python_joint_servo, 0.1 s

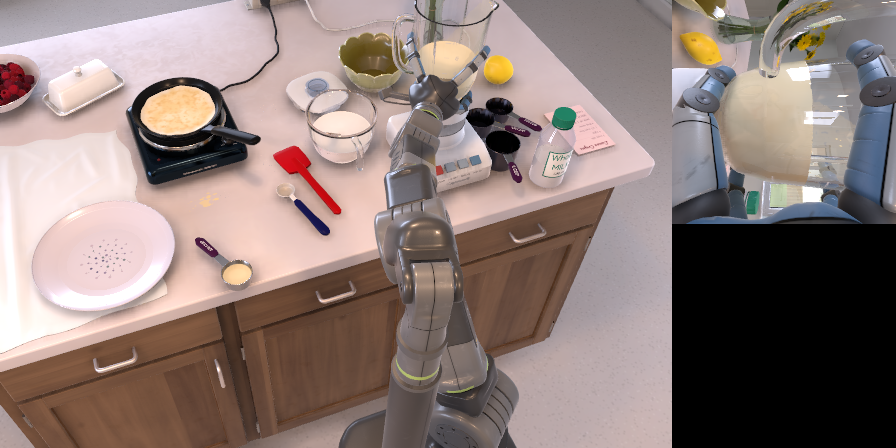R joints -39 22 -59 109 45 -30 24, 643 -244 244, 77 -64 -2, -43 -54 72, 150, tips 0 -78 148, 95 -11 140, -9 90 142, -73 -5 146. Camera -367 368 1119, 61 -22 -76, -35 -94 0
arm.servo_j([-0.683, 0.380, -1.021, 1.903, 0.778, -0.529, 0.414])
arm.gripper.move(0.150)
arm.move_thumb(0.000, -0.078, 0.148)
arm.move_index(0.095, -0.011, 0.140)
arm.move_middle(-0.009, 0.090, 0.142)
arm.move_ring(-0.073, -0.005, 0.146)

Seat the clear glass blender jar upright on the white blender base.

arm.servo_j([-0.676, 0.385, -1.009, 1.911, 0.761, -0.558, 0.442])
arm.gripper.move(0.137)
arm.move_thumb(0.000, -0.064, 0.150)
arm.move_index(0.072, 0.000, 0.149)
arm.move_middle(0.000, 0.068, 0.148)
arm.move_ring(-0.030, -0.001, 0.145)
